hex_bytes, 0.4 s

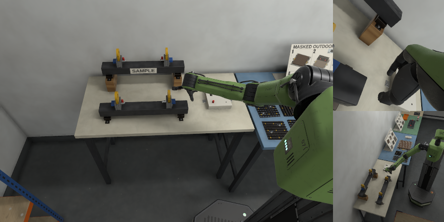R 160 883 848, 22 97 -3, 10 1 100, 26, tips 15 18 124, 15 75 126, 7 44 74, -10 40 66. Base. Camera 1006, 1 77 64, 100 -2 0

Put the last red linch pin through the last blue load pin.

44F96997581957D993BA0800800800800800800800800800800800800800800800
